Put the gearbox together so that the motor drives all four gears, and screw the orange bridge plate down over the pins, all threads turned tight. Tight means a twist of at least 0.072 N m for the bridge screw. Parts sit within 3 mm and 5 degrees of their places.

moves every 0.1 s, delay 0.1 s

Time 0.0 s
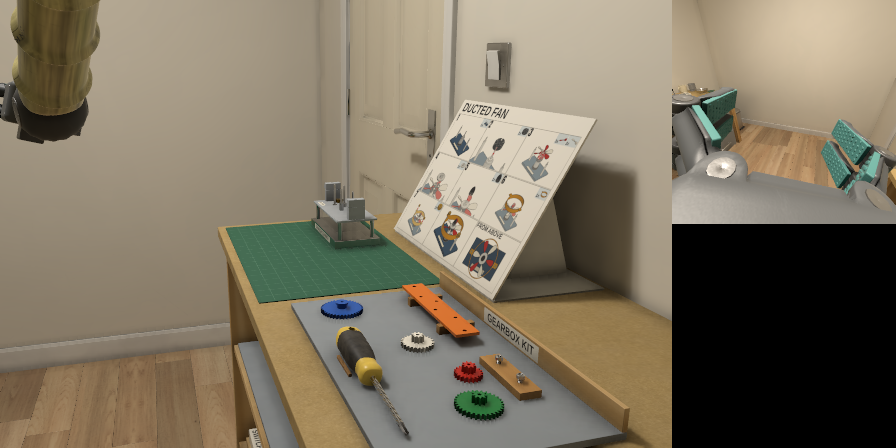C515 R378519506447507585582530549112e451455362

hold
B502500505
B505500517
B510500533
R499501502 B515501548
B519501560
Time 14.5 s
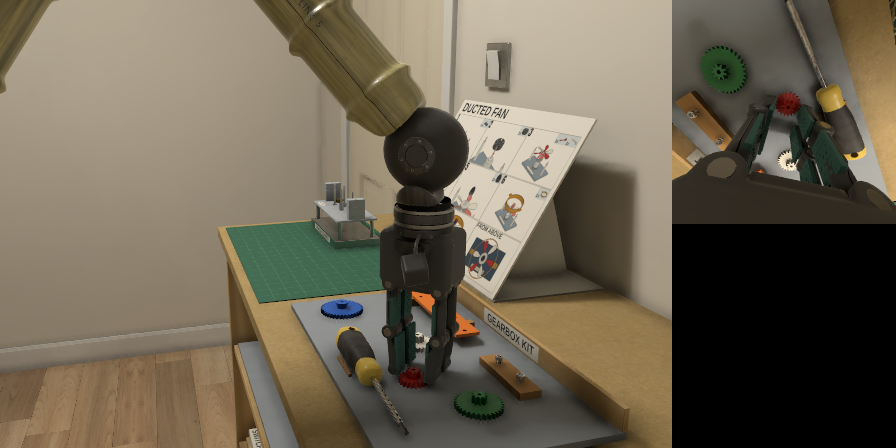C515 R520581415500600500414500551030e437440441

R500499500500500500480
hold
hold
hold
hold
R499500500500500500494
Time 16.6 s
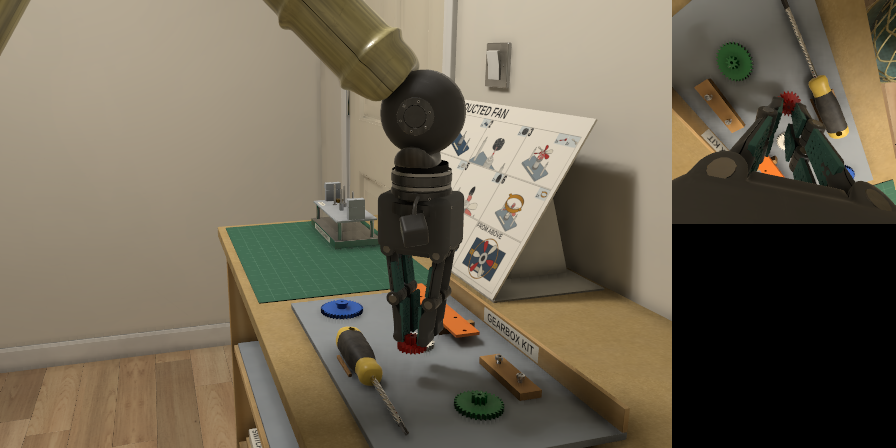C515 R520571419501600500412501548015e430437442

R492474541502485490500e460484497
R491474546503482488500e458483490
R492476548503479486500e461483484
R492478549503478485500e466483480
R491481551503478486500e473485477
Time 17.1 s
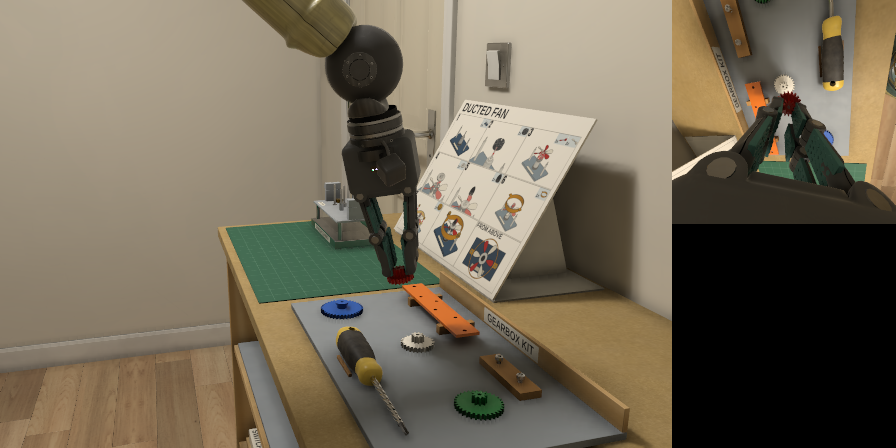C515 R516558442521597507404520518015e410429440

R491483552502477487500e481488476
R491486553501476488500e487491479
R491487553500476490500e493493483
R491488553499476492500e498496488
R490490553497476494500e502499494
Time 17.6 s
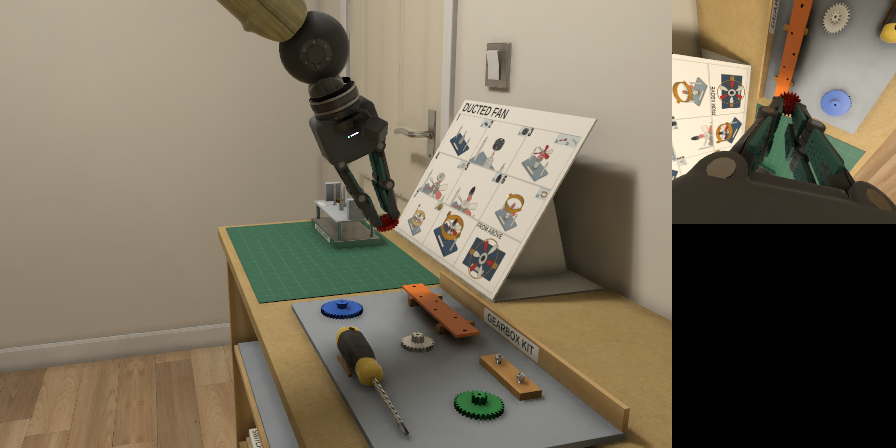C515 R511550470536591521411540477015e399424431

R490492554496476495500e505500499
R490493555496476495500e508501502
R491495554496476494500e510503504
R491496554496476494500e511504506
R490496554496476494500
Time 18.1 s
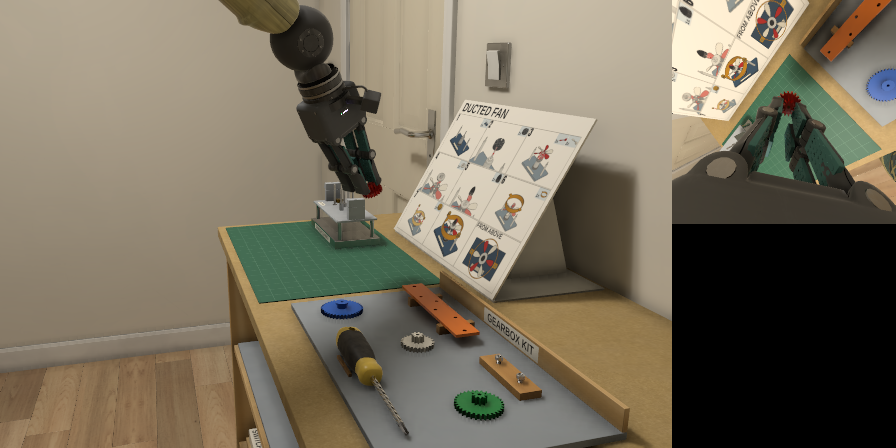C515 R506546499535589529435545439015e401425433

R490496554495476494500
R490497553494476494500
R490498554493476496500
R490499554491476498500e516513523
R490500553489476500500e517517529
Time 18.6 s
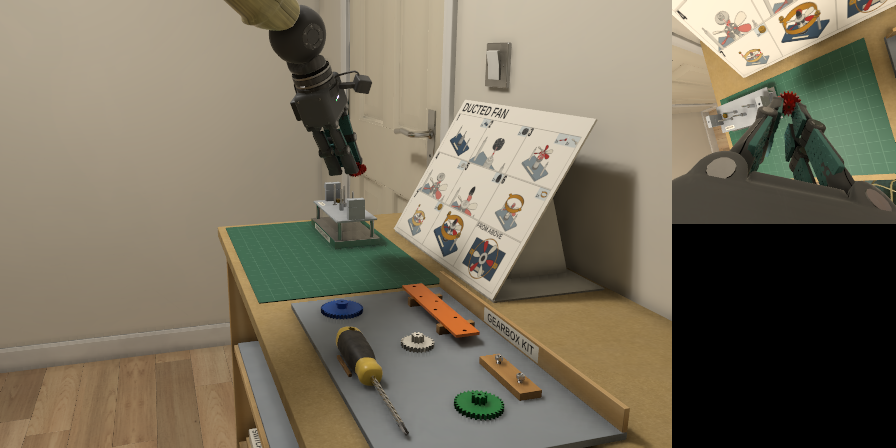C515 R501545529529590532473540412015e407428440

R490502553487476503500e521521533
R490503553485477505500e525526537
R490504552484478506500e527532539
R490505549485479507500e527536540
R491506543487482507500
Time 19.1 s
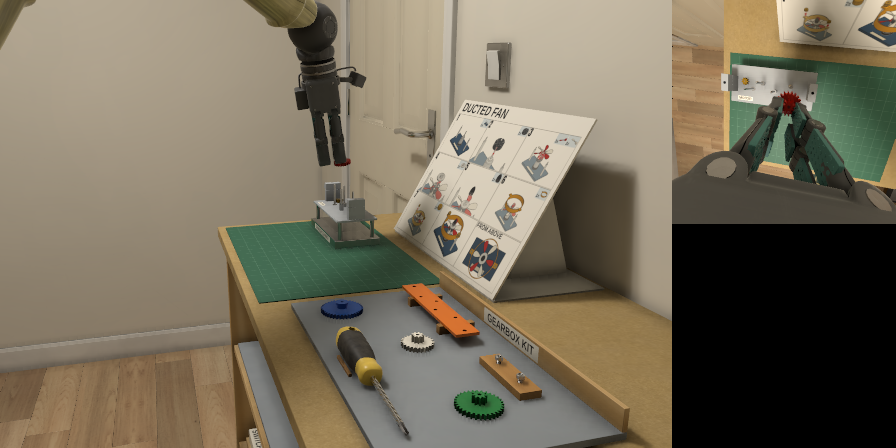C515 R495546557511598515512513402015e418441459

R493506537489485506500
R494506530493488504500
R496506523496492503500
R497504515498495502500
R498502509499497501500
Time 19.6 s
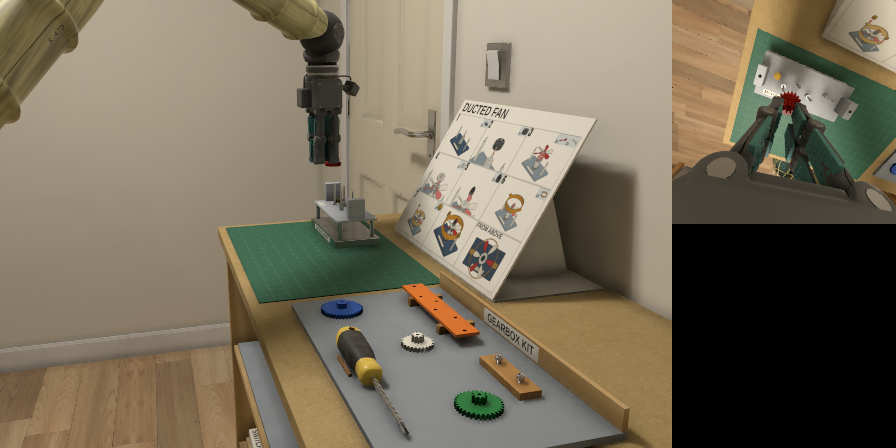C515 R492549574500600500534500406015e428458476

hold
hold
hold
R500500500
hold
hold
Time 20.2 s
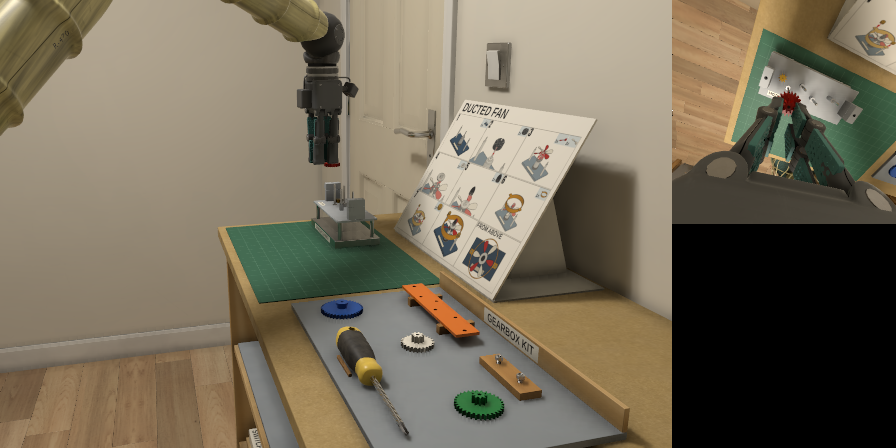C515 R492549575500600500536500407015e429461477

hold
R501506500500500499500
R502512501
R502515501
R502515500
R501513499
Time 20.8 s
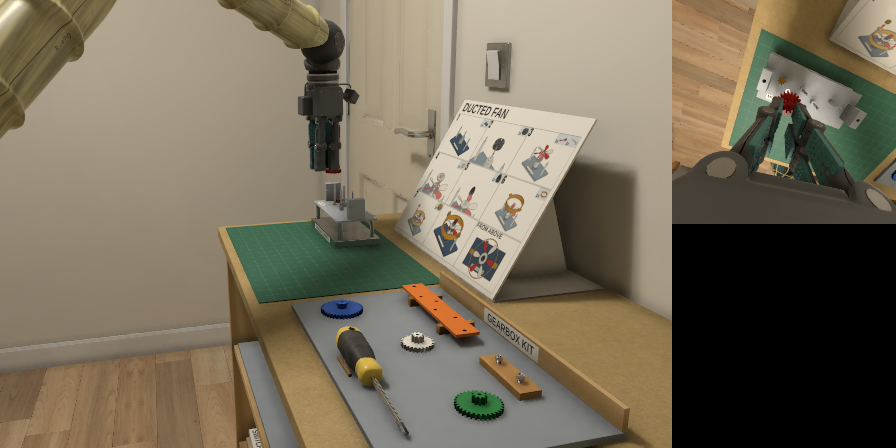C515 R493554576500600499536499407015e429462478

R500510500
R500508501
R500507500
R500506500
R500505500
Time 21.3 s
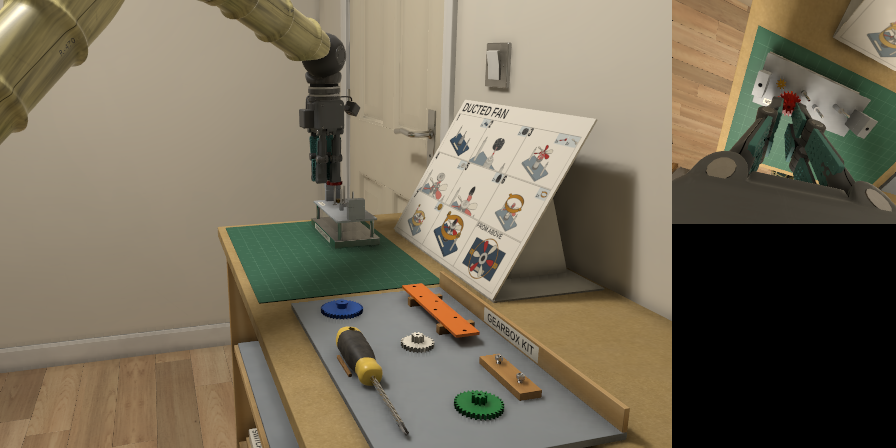C515 R493559576501600500536499407015e431464479

R500503500
hold
hold
R499505500
R499511500e497503504
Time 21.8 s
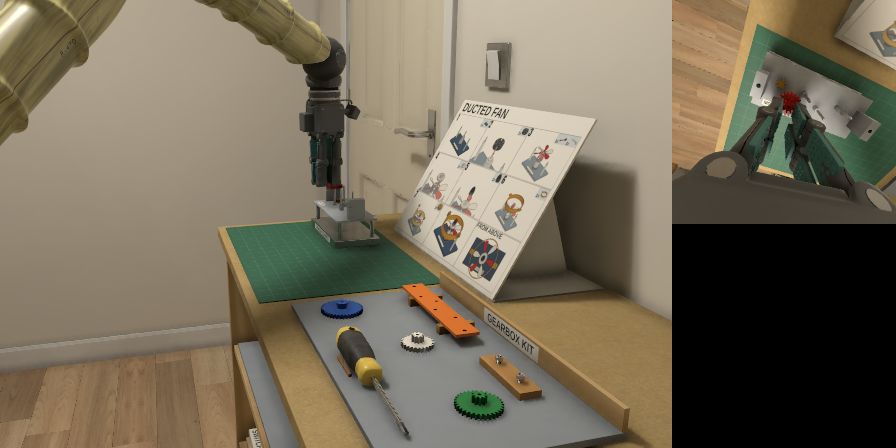C515 R493561576501600500536499407015e431464480

R500515500
R500515500500501500500
R500513500
R500509500
R499506500
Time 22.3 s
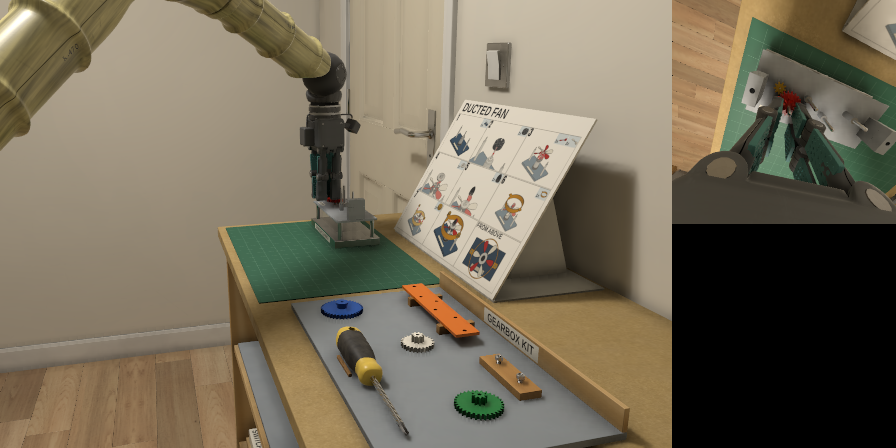C515 R493568576500600500535500406015e431467482

R499505500
R500503500
hold
hold
R500502500500500500510
R500502500500500500506
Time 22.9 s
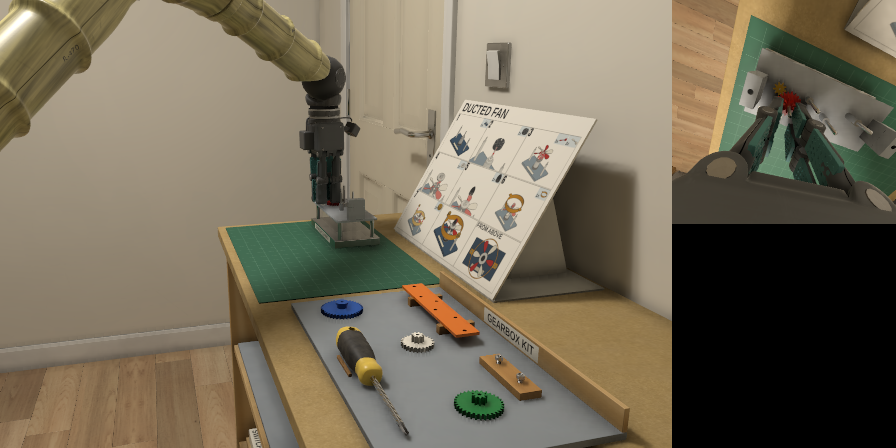C515 R493570576501600500535500406015e431467482

hold
hold
hold
hold
R500498500
R500493500
